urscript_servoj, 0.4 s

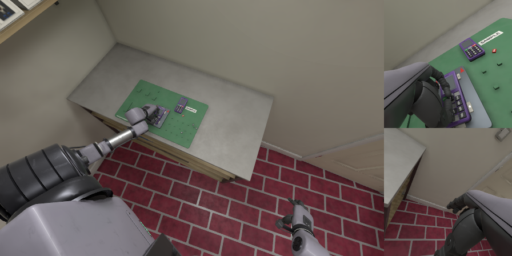R joints -9 36 105 -151 56 -170, 428 -319 131, 0 0 -100, 100 0 0, 96, tips 15 -12 123, 26 105 124, 5 106 125, -16 106 122, -40 102 103. L joints -23 32 91 6 -36 48, 345 504 36, 3 -4 -100, -88 -48 0, 0, tips 15 -36 108, 22 -54 109, 5 -44 64, -12 -42 57, -28 -39 52. Torso joints 621. Base. Head 45 68. Camera 201 40 889, 27 27 -92, 70 -71 0
servoj([-0.1629, 0.6247, 1.8302, -2.6357, 0.9850, -2.9595]) # right
rq_move(0) # right
set_thumb([0.015, -0.012, 0.123]) # right
set_index([0.026, 0.105, 0.124]) # right
set_middle([0.005, 0.106, 0.125]) # right
set_ring([-0.016, 0.106, 0.122]) # right
set_little([-0.040, 0.102, 0.103]) # right
servoj([-0.4050, 0.5644, 1.5943, 0.1003, -0.6353, 0.8319]) # left
rq_move(255) # left
set_thumb([0.015, -0.036, 0.108]) # left
set_index([0.022, -0.054, 0.109]) # left
set_middle([0.005, -0.044, 0.064]) # left
set_ring([-0.012, -0.042, 0.057]) # left
set_little([-0.028, -0.039, 0.052]) # left
set_torso([0.621])
set_base([0.000, 0.000, 0.0000])
set_head([0.7768, 1.1806])

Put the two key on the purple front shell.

servoj([-0.1628, 0.6236, 1.8305, -2.6363, 0.9854, -2.9596]) # right
servoj([-0.3811, 0.4831, 1.5731, -0.1624, -0.6946, 0.8673]) # left
set_thumb([0.016, -0.040, 0.106]) # left
set_index([0.022, -0.052, 0.108]) # left
set_middle([0.005, -0.045, 0.065]) # left
set_ring([-0.011, -0.041, 0.058]) # left
set_little([-0.027, -0.039, 0.052]) # left
set_base([0.000, 0.000, 0.0001])
